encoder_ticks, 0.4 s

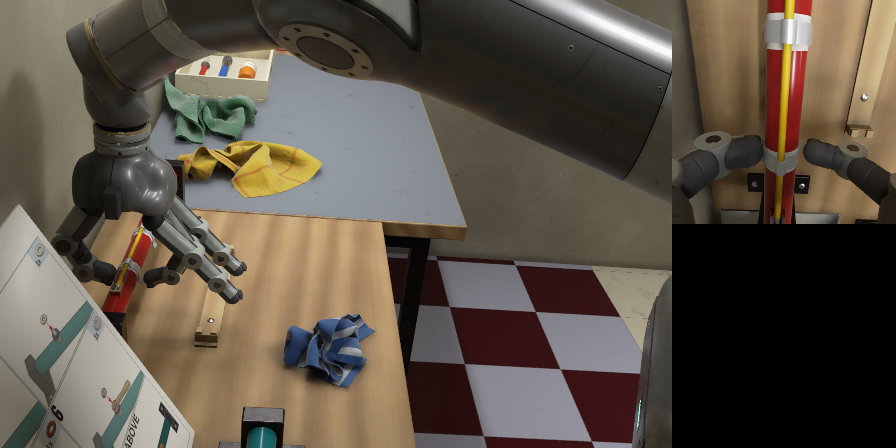R joints -27 67 -54 76 34 76 100, 721 -41 75, 0 0 -100, -91 -42 0, 31, tips 0 -29 157, 30 123 158, 0 26 160, -30 124 157. Torso joints 837. Base. Camera 235 560 586, 31 -82 -48, -91 -40 9
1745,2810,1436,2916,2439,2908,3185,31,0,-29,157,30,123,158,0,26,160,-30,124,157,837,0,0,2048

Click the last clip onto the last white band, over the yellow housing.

1745,2810,1436,2915,2439,2908,3185,25,0,-28,158,30,125,157,0,21,160,-30,124,157,837,0,0,2048
